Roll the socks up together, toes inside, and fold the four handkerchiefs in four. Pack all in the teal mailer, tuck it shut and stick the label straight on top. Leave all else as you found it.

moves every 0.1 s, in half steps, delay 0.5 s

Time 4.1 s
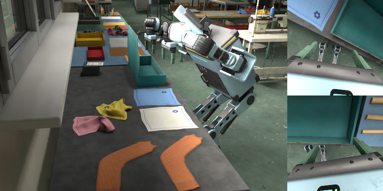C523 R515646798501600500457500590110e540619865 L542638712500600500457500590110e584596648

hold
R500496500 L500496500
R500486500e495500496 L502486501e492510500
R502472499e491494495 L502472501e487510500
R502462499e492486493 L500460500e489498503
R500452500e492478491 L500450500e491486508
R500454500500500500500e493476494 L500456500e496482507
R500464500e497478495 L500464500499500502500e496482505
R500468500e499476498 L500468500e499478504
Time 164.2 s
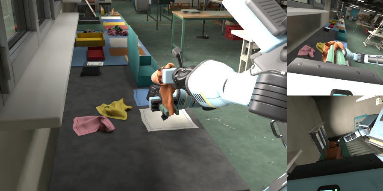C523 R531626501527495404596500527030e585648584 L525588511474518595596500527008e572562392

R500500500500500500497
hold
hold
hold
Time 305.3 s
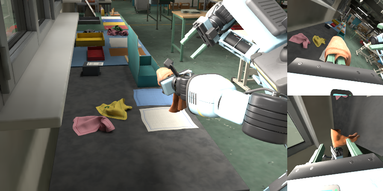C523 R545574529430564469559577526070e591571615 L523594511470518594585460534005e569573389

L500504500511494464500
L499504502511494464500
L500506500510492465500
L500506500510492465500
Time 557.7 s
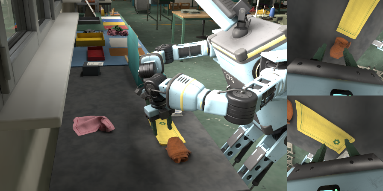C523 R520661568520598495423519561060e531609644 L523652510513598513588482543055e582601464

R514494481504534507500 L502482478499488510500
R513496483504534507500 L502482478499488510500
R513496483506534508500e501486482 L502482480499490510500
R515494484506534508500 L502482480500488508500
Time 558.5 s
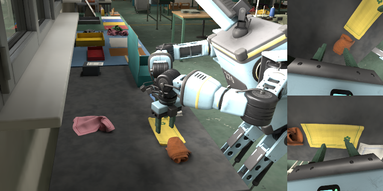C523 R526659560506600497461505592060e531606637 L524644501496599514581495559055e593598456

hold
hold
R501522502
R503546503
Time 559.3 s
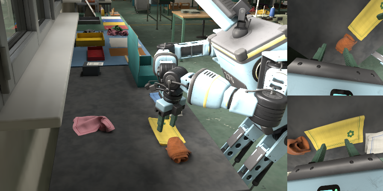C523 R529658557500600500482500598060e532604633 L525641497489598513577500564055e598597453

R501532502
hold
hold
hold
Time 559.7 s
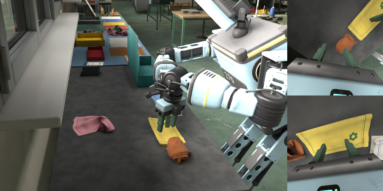C523 R529671558500600500482500598060e533610634 L525641497489599513577500564055e598597453

R500502500
R500508500
R500512500
R501510498
R500508500
R500508500
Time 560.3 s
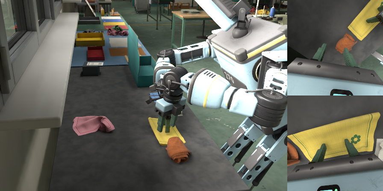C523 R530676558500600500481500598060e533613634 L525641497489599513577500564055e598597453

R500510500
hold
hold
R500508500
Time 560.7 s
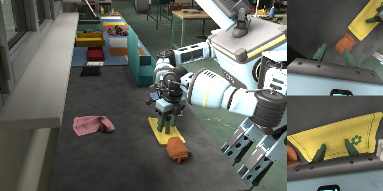C523 R530678558500600500481500598060e534614634 L525641497489599513577500564055e598597453

R499508502498500499492
hold
hold
R500506500500500500500
R500508500500500500495
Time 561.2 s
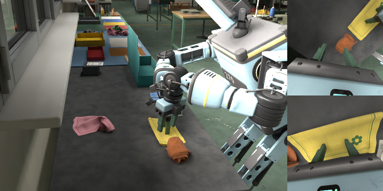C523 R530678558500600500481500598060e534615633 L525641497489599513577500564055e598597453

hold
hold
hold
R500506500500500500494
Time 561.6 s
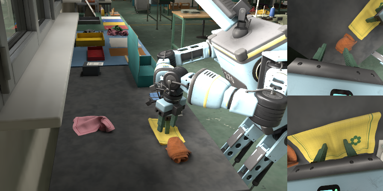C523 R530678558500600500481500598053e534615634 L525641497489599513577500564055e598597453

R500508500
hold
hold
R500508500500500500494
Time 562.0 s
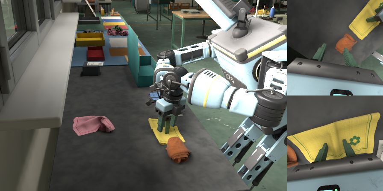C523 R530678558500600500481500598048e534615634 L525641497489599513577500564055e598597453

hold
hold
hold
R502506501498500499495
hold
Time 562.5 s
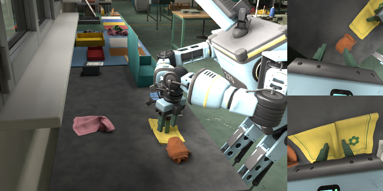C523 R530678558500600500481500598037e534615633 L525641497489599513577500564055e598597453

R499508502
hold
R500508500501500498494
hold
R502508501500500500500
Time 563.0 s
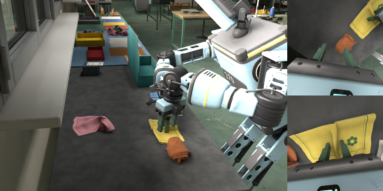C523 R530678558500600500481500598032e534615634 L525641497489599513577500564055e598597453

hold
R500508500500500500494
hold
hold
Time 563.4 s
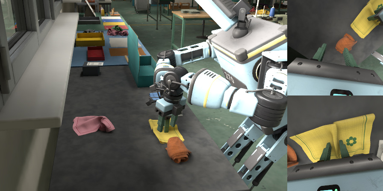C523 R530678558500600500481500598027e534615634 L525641497489599513577500564055e598597453

hold
R500508500500500500493
hold
hold
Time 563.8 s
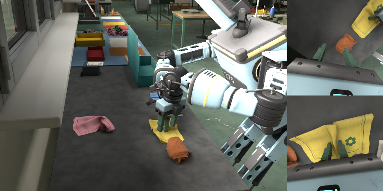C523 R530678558500600500481500598021e534615634 L525641497489599513577500564055e598597453

hold
R500506500500500500495
hold
R502508501
hold
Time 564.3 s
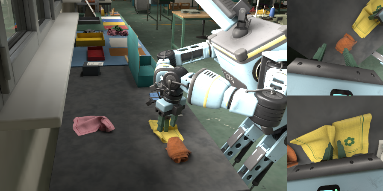C523 R530678558500600500481500598015e534615634 L525641497489599513577500564055e598597453

R500508500501500498496
hold
hold
R499508502500500500503
R499508502500500500495
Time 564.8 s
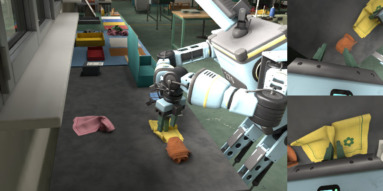C523 R530678558500600500481500598011e534615634 L525641497489599513577500564055e598597453

hold
hold
hold
hold
hold
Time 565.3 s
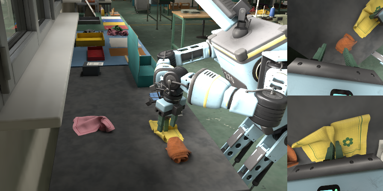C523 R530678558500600500481500598006e534615634 L525641497489599513577500564055e598597453

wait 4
R499488502
R499476502
R498466499
R500464500
R499462502
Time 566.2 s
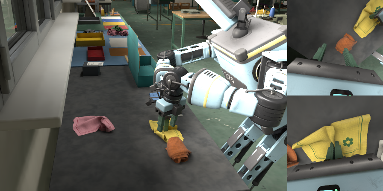C523 R530678558500600500481500598003e534615634 L525641497489599513577500564055e598597453

R498462501
R498462501
R498464501
R494462507
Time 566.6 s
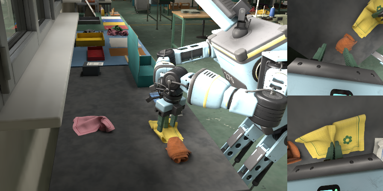C523 R530673558500600500481500598003e533613634 L525641497489599513577500564055e598597453

R487462515e494472513
R482464518
R482462518
R484462518
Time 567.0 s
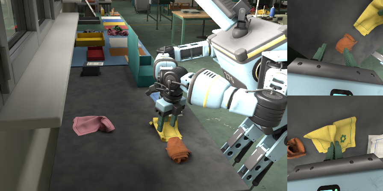C523 R529665558500600500481500598003e532609634 L525641497489599513577500564055e598597453

R482462518
R485462516
R482464518
R476480524498502499500
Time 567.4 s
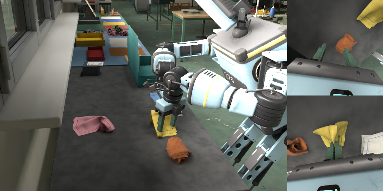C523 R526657561500600500481500598003e531604637 L525641497489599513577500564055e598597453

R473496530
R470502533496500499500
R470502533
R470502533496500499500
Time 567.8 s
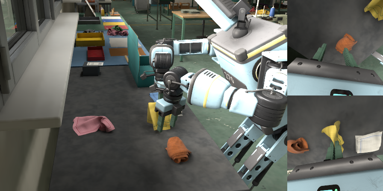C523 R523648565500600500481500598003e531600640 L525641497489599513577500564055e598597453

R470502531
R468502530496502501500
R468502532e501496532
R470502533496500499500
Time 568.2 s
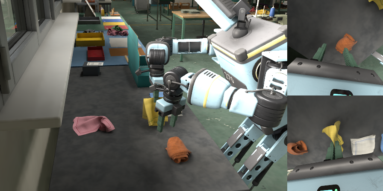C523 R516647572501600498482502598003e530599648 L525641497489599513577500564055e598597453

R473502530
R482502518498500499500
hold
R500500500
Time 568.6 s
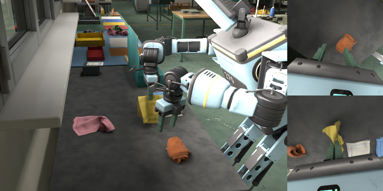C523 R510647578501600495483505598003e530600653 L525641497489599513577500564055e598597453

hold
hold
hold
hold
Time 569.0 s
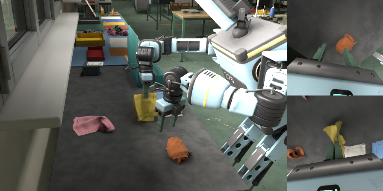C523 R505647583502600493482507598003e530600658 L525641497489599513577500564055e598597453

hold
hold
hold
hold
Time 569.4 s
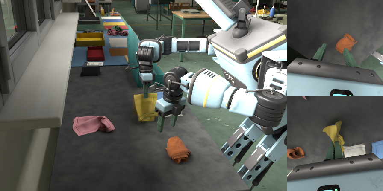C523 R506647583501600493482507598003e530600659 L525641497489599513577500564055e598597453

hold
R500508500
R500516500
R498520499
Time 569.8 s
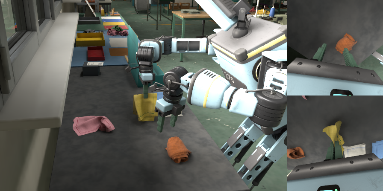C523 R506647583501600493482507598003e530600659 L525641497489599513577500564055e598597453

R498518499
R497518510498500501500
R495518524496500501500
R495516530494500498500
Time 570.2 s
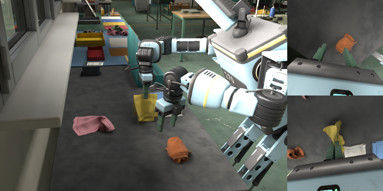C523 R506648583501600493482507598003e530600659 L525641497489599513577500564055e598597453

R495516530492500498500
R495518532490500497500
R492518533486500498500
R494520536484500497500
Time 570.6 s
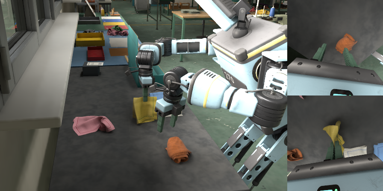C523 R505652585501600492482508598003e530603660 L525641497489599513577500564055e598597453

R493520538484500497500e518514553
R494524536484500497500
R492524533484500497500
R494526534482500497500
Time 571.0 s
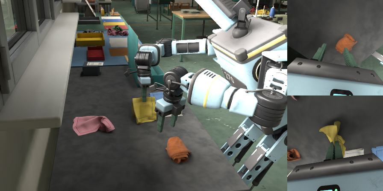C523 R504656592503599486483514597003e532606668 L525641497489598513577500564055e598597453

R495524532482500497500
R494526529482500497500
R494526527482500497500
R494528527482500497500
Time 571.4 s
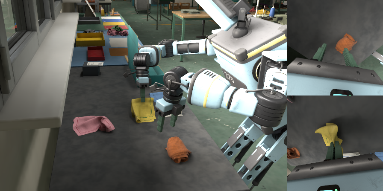C523 R503661599504596474483526595003e536610679 L525641497489598513577500564055e598597453

R495526526482500497500
R496520520486500498500
R497514516488500497500
R498510514490500497500
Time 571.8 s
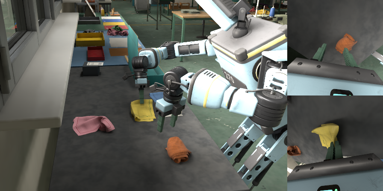C523 R501667607507591460484541590003e542616690 L525641497489599513577500564055e598597453

R498512514490500499500
R498512514490500499500
R498512514492500498500
R498506508496500499500
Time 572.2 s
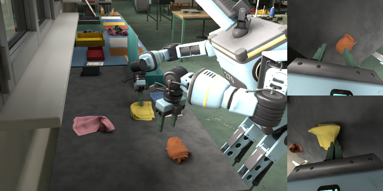C523 R500671611509586450485551585003e546620695 L525641497489599513577500564055e598597453

R500502500498500499500
hold
hold
R499496502498500499512
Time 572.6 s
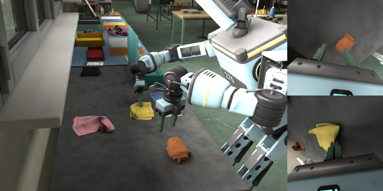C523 R500674614510582444485557581003e549622698 L525641497489599513577500564055e598597453

R499492504496500499527
R499490504496500499500
R499490504496500499526
R499488504494500500500
R501486504496500499508
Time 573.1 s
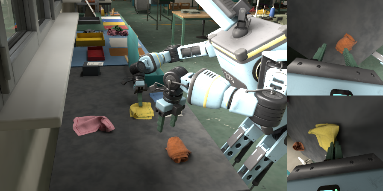C523 R500674614510582443485557581003e549622698 L525641497489599513577500564055e598597453

R500476508510500501500
R497464510522500504508
R497458510526500505500e481458494
R498460508527500506500
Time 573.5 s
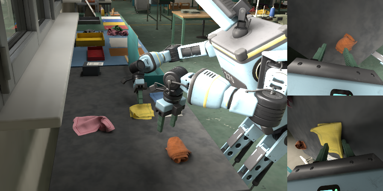C523 R499671615510579440486561578045e550622699 L525641497489599513577500564055e598597453

R496466493524498509500
R495472476521494512496
R493476467521492514500
R494478465521492514500
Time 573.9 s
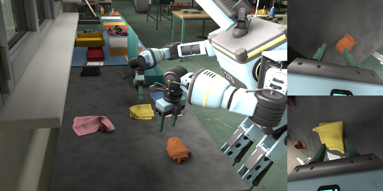C523 R499666617509585448485553584060e549619699 L525641497489599513577500564055e598597453

R494476465521494514500
R495476467521494514496
R495476467520492516500
R493476467520492516500
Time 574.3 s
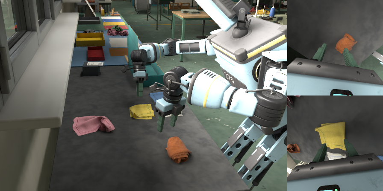C523 R498659614503593464479535591056e544612695 L525641497489599513577500564055e598597453

R493476467521494514500
R492476469521494514500
R495484480
R500494494503498503500
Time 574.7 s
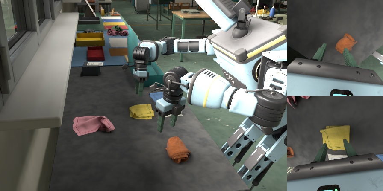C523 R497653606492598481470516594052e537606684 L525641497489599513577500564055e598597453

hold
hold
L481508522503490505500
L462516543505482510500
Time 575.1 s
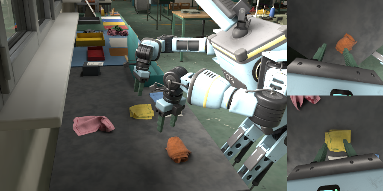C523 R495649600484598494465500594052e533601674 L525641497489599513577500564055e598597453

L455518554507480512500
L453516553509480513500
L456516552509480513500
L456516550509480513497
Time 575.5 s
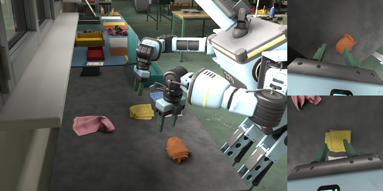C523 R496649600483598494465500594052e533601674 L524641498488598513576500565055e598597453

L456516552508482515500e474508519
L456516552508482515500
L456514552507480512500
L456516550507480512500
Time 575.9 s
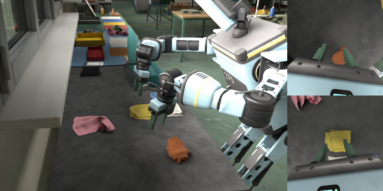C523 R496649600483598494465500594052e533601674 L514646510476596516564503577055e589601458

L454516549509480513500
L456516550509480513500
L456516550509480513500
L456516550507480512500
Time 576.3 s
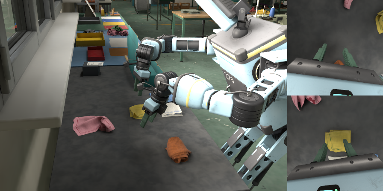C523 R496649600483598494465500594052e533601674 L505649520466592518553504585052e585602461

L456516550507482512500e470514539
L459514546507482512500e472512538
L475508528505488510500
hold
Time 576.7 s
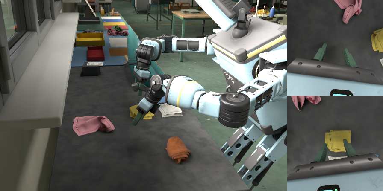C523 R496649600483598494465500594052e533601674 L494652532454587517537502593052e575608470

hold
R500500500
L498502501499498498496
L482510511499490496500
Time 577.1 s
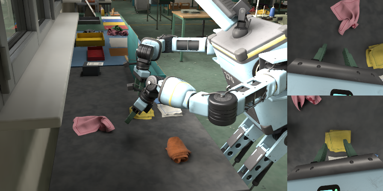C523 R496649600484598494465500594052e533601674 L486655541446583515526500597052e570610477

L465520521498480491500
L457526525499474489500
L457524527499474489497
L459524526499474489500
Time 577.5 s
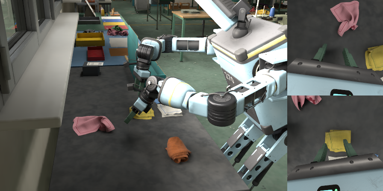C523 R496649600483598494465500594052e533601674 L486655541444582514525500597051e570611478

L462524524498476491500
L468526516497484495500
L477528506
L484530499
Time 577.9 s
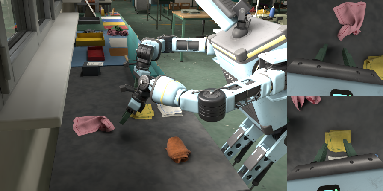C523 R495649600484598494465500594052e533601674 L477660546450586505508499600045e562612492

L484530499
L483530501
L484528504
L489516501
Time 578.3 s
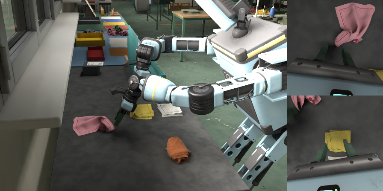C523 R495649600483598494465500594052e533601674 L470666550454589498496501600045e557613505

hold
hold
hold
L494502498
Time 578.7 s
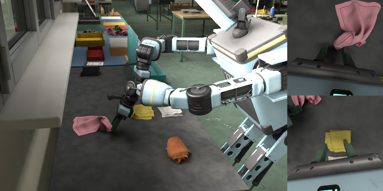C523 R495649600483598494465500594052e533601674 L467672550453588498496501600045e557616509

L488500497
L485500496
L485498496
hold
hold
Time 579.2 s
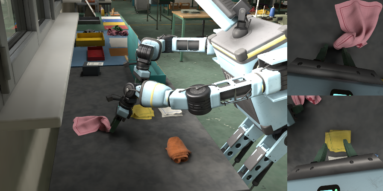C523 R496649600483598494465500594052e533601674 L466673550453588498496501600045e557617511

L500500500
L500500500500500500492
hold
hold
